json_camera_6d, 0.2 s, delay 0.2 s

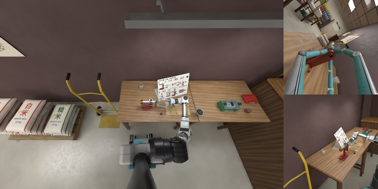R 176 88 1093, -100 4 1, -4 -100 -4, 30, tips 0 -19 198, 16 10 198, -23 12 198. Base. Camera 1165, -1 -48 -87
{"arm": {"position": [0.176, 0.088, 1.093], "rotation": [-0.008, 0.041, -0.999, -0.039, -0.998, -0.041], "gripper": 0.030, "thumb": [0.000, -0.019, 0.198], "index": [0.016, 0.010, 0.198], "middle": [-0.023, 0.012, 0.198]}, "base": [0.000, 0.000, 0.000]}

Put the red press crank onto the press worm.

{"arm": {"position": [0.165, 0.088, 1.093], "rotation": [-0.006, 0.042, -0.999, -0.038, -0.998, -0.042], "gripper": 0.015, "thumb": [-0.002, 0.005, 0.190], "index": [-0.002, -0.001, 0.192], "middle": [0.011, -0.014, 0.180]}, "base": [0.000, 0.000, 0.000]}
